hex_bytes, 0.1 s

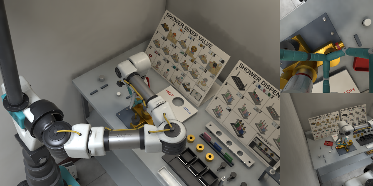R 46 1356 984, 0 100 0, 37 0 93, 0, tips 0 -6 168, 5 3 169, -5 3 169. Camera 1417, 3 79 62, 100 -4 0

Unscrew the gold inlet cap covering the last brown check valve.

800800805800800800FE580085E7C178E7C17A88747C27A8
